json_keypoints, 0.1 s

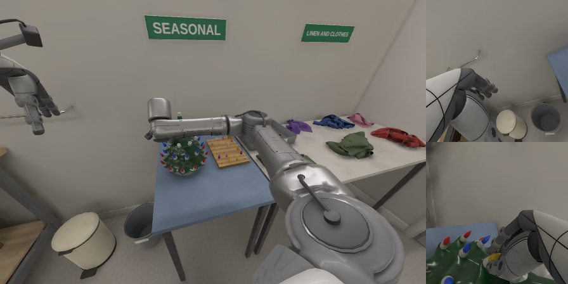R 726 -236 216, 9 -41 -91, 97 23 -1, 8, tips 16 37 135, 26 62 136, 6 60 135, -11 45 65. L 628 73 443, 0 0 -100, -100 0 0, 104, tips 9 10 133, 25 -112 135, 6 -113 135, -11 -113 131. Base. Head -37 33. Camera 127 -55 587, 66 -51 -55, -61 -80 0
{"right": {"points": [714.9, -186.6, 325.0, 712.0, -239.2, 216.2, 739.4, -232.7, 216.0], "thumb": [16.2, 36.8, 134.7], "index": [25.9, 62.2, 136.2], "middle": [6.4, 60.1, 134.7], "ring": [-10.9, 44.6, 64.8]}, "left": {"points": [628.7, 72.7, 563.5, 566.6, 72.9, 443.6, 690.3, 72.8, 443.3], "thumb": [8.8, 9.9, 133.1], "index": [24.9, -112.5, 134.8], "middle": [6.5, -112.6, 135.3], "ring": [-11.4, -113.2, 131.3]}, "base": [0.0, 0.0, 0.000], "head": [-0.652, 0.575]}

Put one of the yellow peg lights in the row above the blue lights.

{"right": {"points": [714.6, -185.9, 327.8, 708.4, -239.3, 219.0, 742.4, -231.2, 218.8], "thumb": [15.2, 31.8, 134.7], "index": [25.9, 67.2, 136.2], "middle": [6.4, 65.1, 134.7], "ring": [-10.9, 44.6, 65.8]}, "left": {"points": [628.7, 72.8, 563.5, 566.7, 72.9, 443.5, 690.4, 72.9, 443.4]}, "base": [0.1, 0.0, 0.000]}
